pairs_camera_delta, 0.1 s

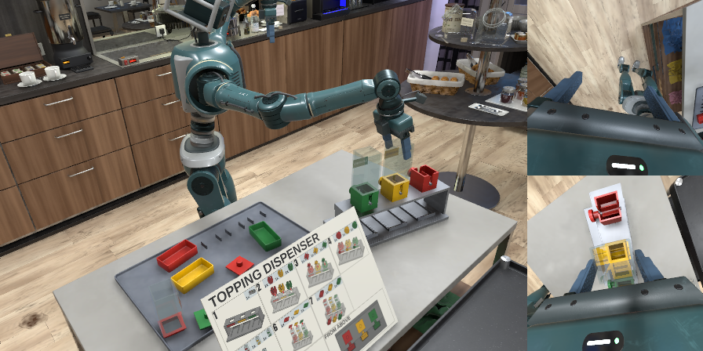R 379 -74 1195, 32 75 57, 40 44 -80, 68. L 30 -600 1826, 6 86 50, 9 50 -86, 110. Base. Camera 831, -6 -86 -50

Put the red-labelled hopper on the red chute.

R: position x=+0 y=-1 z=+0 rotation rx=+0.0 ry=+0.0 rz=-0.1 | L: position x=+0 y=+0 z=+0 | base forward=+0 left=+0 turn_left=+0.0
